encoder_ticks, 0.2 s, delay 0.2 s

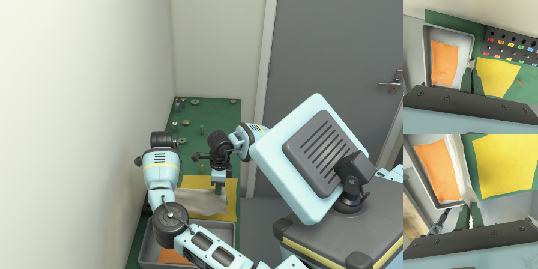R joints 114 0 -80 71 -89 100 -154, 500 57 216, -1 2 -100, 72 -69 -2, 8. L joints 116 21 -86 56 -89 98 -99, 631 194 216, 0 0 -100, 71 -70 0, 2. Torso joints 456. Base. Camera -168 663 1148, 62 -50 -60, -62 -78 0
3344,2051,1137,2860,1036,3183,291,8,3373,2289,1071,2688,1037,3164,921,2,456,0,0,2048

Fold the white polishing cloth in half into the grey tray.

3343,2052,1137,2859,1036,3183,289,6,3373,2285,1070,2683,1036,3164,919,3,456,-18,18,2048
